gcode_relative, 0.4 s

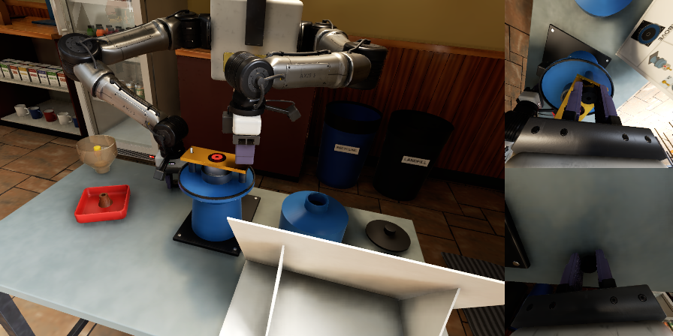R 437 -204 16, -1 0 -100, 9 -100 0, 24. L 605 6 231, 0 0 -100, 100 8 0, 23. Camera 1156 25 552, -84 0 -54, -4 100 6

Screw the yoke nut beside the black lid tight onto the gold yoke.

T1 G91 G1 X0.0 Y0.0 Z0.0 A0.0 B0.0 C0.0 S13.5
T2 G91 G1 X0.0 Y0.6 Z-0.1 A0.2 B-0.1 C-47.5 S13.7
